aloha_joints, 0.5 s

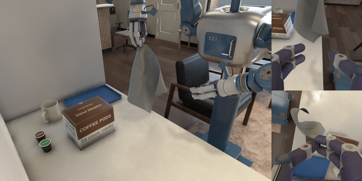R joints 161 -6 83 17 -69 -20, 636 -143 387, 12 19 -98, 95 28 17, 0, tips 0 -5 143, 12 6 145, -12 7 145. L joints 144 21 101 49 -65 -44, 589 124 259, 0 -88 -48, -100 0 0, 44, tips 0 31 145, 12 -30 147, -12 -30 147. Torso joints 833. Camera 1153 421 595, -57 -66 -49, -75 66 -3
[2.511, 0.364, 1.759, 0.863, -1.133, -0.774, 0.35, 0.000, 0.031, 0.145, 0.012, -0.030, 0.147, -0.012, -0.030, 0.147, 2.817, -0.097, 1.446, 0.292, -1.197, -0.351, 0.00, 0.000, -0.005, 0.143, 0.012, 0.006, 0.145, -0.012, 0.007, 0.145, 0.833]

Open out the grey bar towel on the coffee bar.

[2.419, 0.326, 1.755, 0.965, -1.150, -0.898, 0.35, 0.000, 0.031, 0.145, 0.012, -0.030, 0.147, -0.012, -0.030, 0.147, 2.874, -0.102, 1.543, 0.366, -1.195, 0.258, 0.00, 0.000, 0.011, 0.133, 0.012, -0.007, 0.139, -0.012, -0.007, 0.139, 0.833]
